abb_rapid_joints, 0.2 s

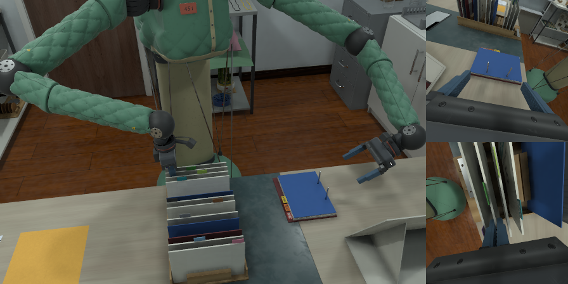R joints 65 62 -86 117 73 -75 -20, 651 -300 146, 2 8 -100, 97 -26 0, 3. L joints 58 44 -71 66 129 -79 82, 857 282 127, -23 -81 -54, -96 27 0, 110. Torso joints 779. Base. Camera 1575 -504 1012, -74 28 -62, 38 92 -3
T_ROB_R: MoveAbsJ [65.2,61.9,-85.5,116.6,72.8,-74.6,-19.6], vmax, fine, tool0;
T_ROB_R: g_MoveTo 3.4;
T_ROB_L: MoveAbsJ [57.9,43.6,-70.6,66.2,128.9,-78.7,82.1], vmax, fine, tool0;
T_ROB_L: g_MoveTo 110.0;
Set_torso [778.8];
Set_base [0.0,0.0,0.0];

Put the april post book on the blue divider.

T_ROB_R: MoveAbsJ [65.5,62.2,-85.3,117.0,73.1,-75.1,-19.6], vmax, fine, tool0;
T_ROB_R: g_MoveTo 0.0;
